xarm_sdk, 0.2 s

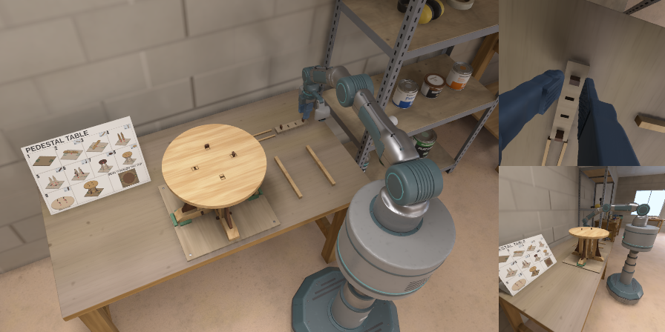R 757 -124 806, 0 0 -100, -100 4 0, 24. Base. Camera -401 778 2247, 55 -29 -79, -44 -90 2
arm.set_servo_cartesian([756.9, -123.9, 806.2, -180.0, -0.2, -92.3])
arm.set_gripper_position(228)
base.move(0.0, 0.0, 0.0)

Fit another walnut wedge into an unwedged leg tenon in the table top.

arm.set_servo_cartesian([757.1, -123.1, 806.4, -179.9, -0.3, -92.2])
